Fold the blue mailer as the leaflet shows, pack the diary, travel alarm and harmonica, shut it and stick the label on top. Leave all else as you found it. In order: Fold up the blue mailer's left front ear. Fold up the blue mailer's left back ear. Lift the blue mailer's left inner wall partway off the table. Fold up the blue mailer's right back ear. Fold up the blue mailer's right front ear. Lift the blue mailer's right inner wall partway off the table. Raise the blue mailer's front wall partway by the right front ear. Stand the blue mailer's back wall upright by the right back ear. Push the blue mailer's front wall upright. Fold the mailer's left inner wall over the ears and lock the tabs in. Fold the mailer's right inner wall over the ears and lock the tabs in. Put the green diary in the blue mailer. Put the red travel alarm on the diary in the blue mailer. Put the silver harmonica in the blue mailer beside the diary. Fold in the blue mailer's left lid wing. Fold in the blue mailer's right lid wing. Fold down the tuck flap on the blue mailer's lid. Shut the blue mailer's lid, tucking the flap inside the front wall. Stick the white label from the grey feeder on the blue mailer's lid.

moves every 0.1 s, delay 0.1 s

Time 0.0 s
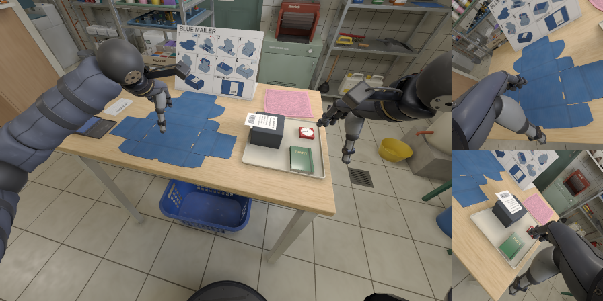C548 R560573327500600500492500600096t515488623i521606624m504606625r487607622l472604602e628562274 L453582360500600500508500400096t515512623i521394624m504394625r487393622l472396602e393567296

hold
R500497500 L500497500
R500491500e500492500 L500491500e500492500
R500487500e500485499 L500486500e500486500
R500488499e501486498 L500487499e499487499
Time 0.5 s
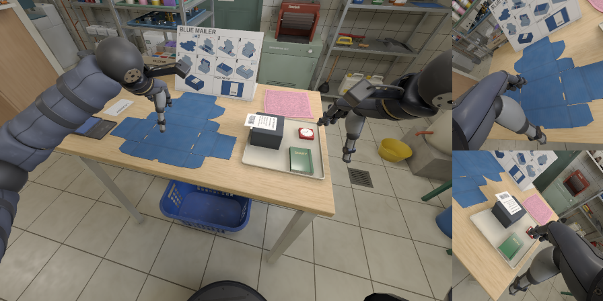C548 R560573327500600500492500600096t515488623i521606624m504606625r487607622l472604602e628564274 L453581360500600500508500400096t515512623i521394624m504394625r487393622l472396602e393568296

R500494499e500492499
Re500498500
L500501501
hold
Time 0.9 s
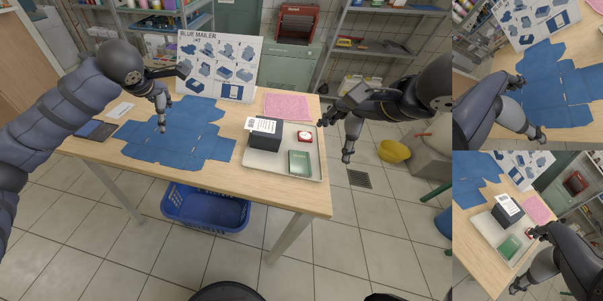C548 R560573327500600500492500600096t515488623i521606624m504606625r487607622l472604602e628562273 L453582360500600500508500400096t515512623i521394624m504394625r487393622l472396602e393567296

hold
hold
B500500505
B500500514
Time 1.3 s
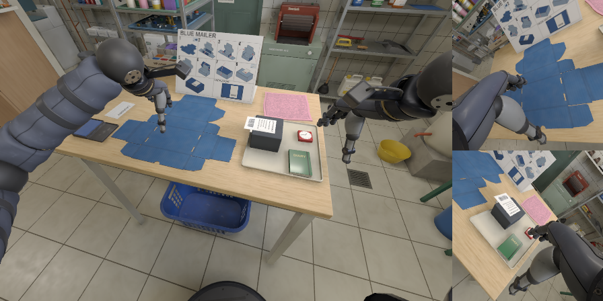C548 R560573327500600500492500600096t515488623i521606624m504606625r487607622l472604602e628562274 L454582360500600500508500400096t515512623i521394624m504394625r487393622l472396602e393567296

B500500525
R498500500 L498500500 B500500535
B500500544
R498499500 L498500499 B500500552
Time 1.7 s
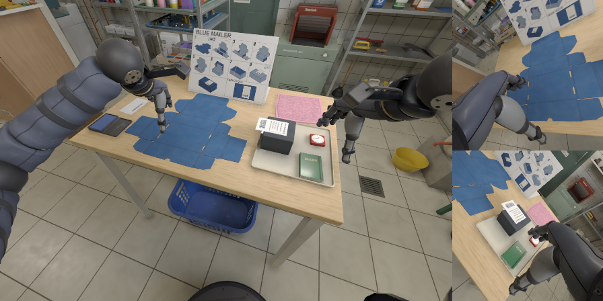C548 R560573327500600500492500600096t515488623i521606624m504606625r487607622l472604602e629562271 L453582360500600500508500400096t515512623i521394624m504394625r487393622l472396602e394567298

B500500559
B500500566
R499500500 L499500500 B500500572
B500500577
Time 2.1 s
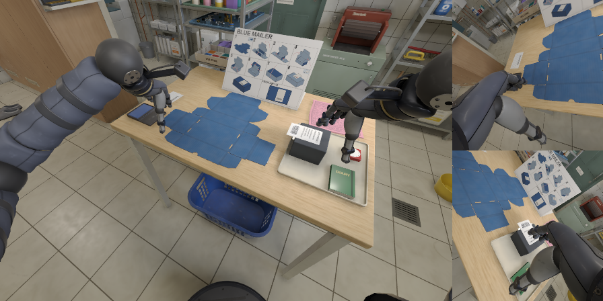C548 R559573327500600500492500600096t515488623i521606624m504606625r487607622l472604602e629562271 L453582360500600500508500400096t515512623i521394624m504394625r487393622l472396602e395567299

B500500580
L499499499 B500500581
B500500582
B500500582
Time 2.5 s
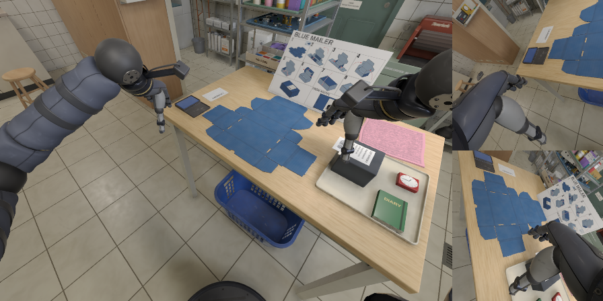C548 R559573327500600500492500600096t515488623i521606624m504606625r487607622l472604602e629562270 L453582359500600500508500400096t515512623i521394624m504394625r487393622l472396602e395567299

B500500580
L500500500 B500500576
B500500572
B500500566
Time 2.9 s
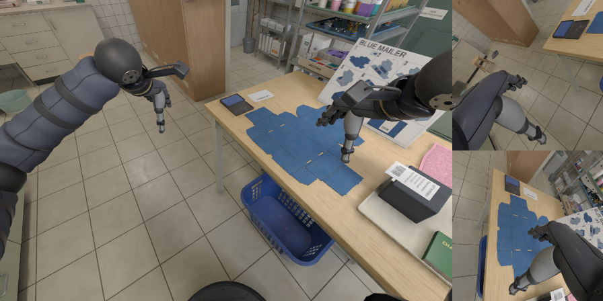C548 R559573327500600500492500600096t515488623i521606624m504606625r487607622l472604602e629562271 L453582360500600500508500400096t515512623i521394624m504394625r487393622l472396602e395567299

B500500560
L501500500 B500500552
B500500544
B500500534
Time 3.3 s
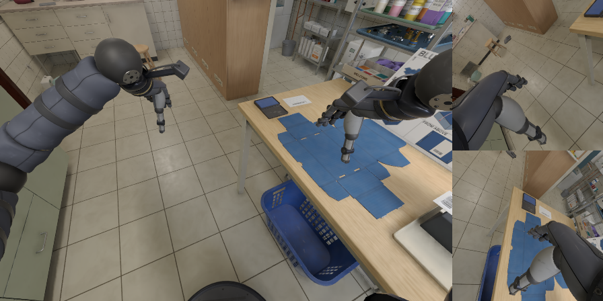C548 R559573327500600500492500600096t515488623i521606624m504606625r487607622l472604602e629562272 L453582360500600500508500400096t515512623i521394624m504394625r487393622l472396602e394567298

R501500499 B500500525
L502499500 B500500514
R502500499 B501500505
L502500500 B507500500
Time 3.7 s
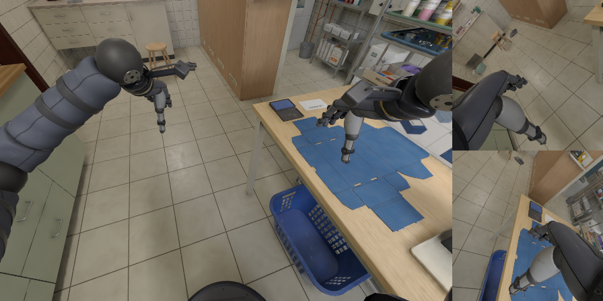C548 R560573327500600500492500600096t515488623i521606624m504606625r487607622l472604602e628562274 L453582360500600500508500400096t515512623i521394624m504394625r487393622l472396602e393567296

B517500499
B527500499
B537500499
B547500499
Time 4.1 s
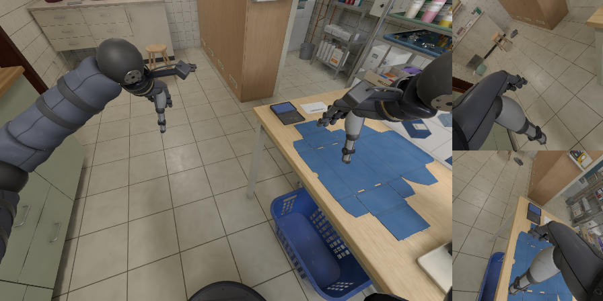C548 R560573327500600500492500600096t515488623i521606624m504606625r487607622l472604602e628562272 L454581360500600500508500400096t515512623i521394624m504394625r487393622l472396602e393567295

B554500499
B560500499
B565500499
B568500498
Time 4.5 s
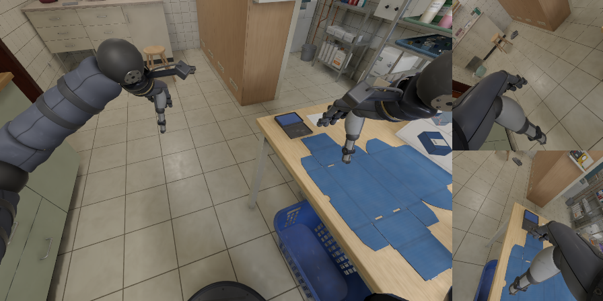C548 R560573327500600500492500600096t515488623i521606624m504606625r487607622l472604602e628562270 L453582360500600500508500400096t515512623i521394624m504394625r487393622l472396602e393567293

B568500498
B568500498
B566500499
B562500499
